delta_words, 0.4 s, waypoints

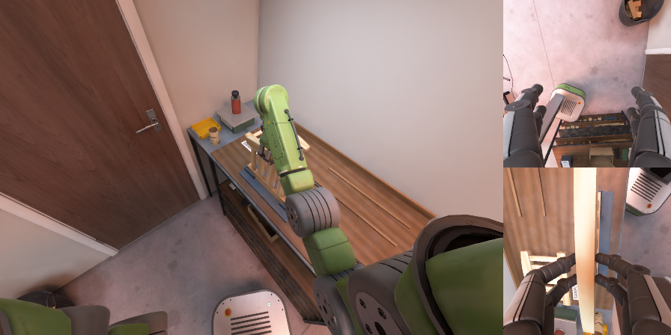R 87 533 485, 13 99 9, -76 16 -63, 22, tips 18 -19 146, 18 19 145, -18 19 145, -18 -19 146. L -635 591 -180, 0 100 0, -52 1 85, 126, tips 18 74 147, 18 -74 147, -18 -74 147, -18 74 147. Base. Camera 797, 0 78 62, 100 0 0

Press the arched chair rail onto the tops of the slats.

R up 14 tipaway 0 open 28t500484500i500517501m500517501r500484500 L down 1 B500500500
